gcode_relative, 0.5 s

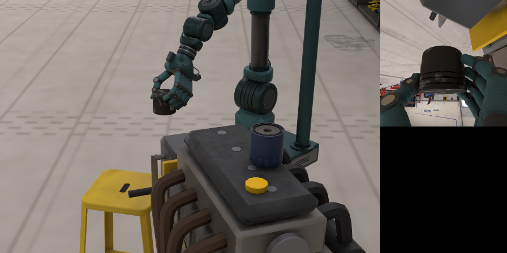R 511 47 1125, 64 7 -76, -10 100 1, 67, tips 0 -45 144, 35 34 146, 12 40 147, -12 39 147, -35 30 146. Camera 1616 1356 1803, -62 -67 -41, -73 68 0

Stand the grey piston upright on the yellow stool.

G91 G1 X-14.5 Y-99.3 Z-70.5 A-0.2 B-0.4 C-11.5 S51.7
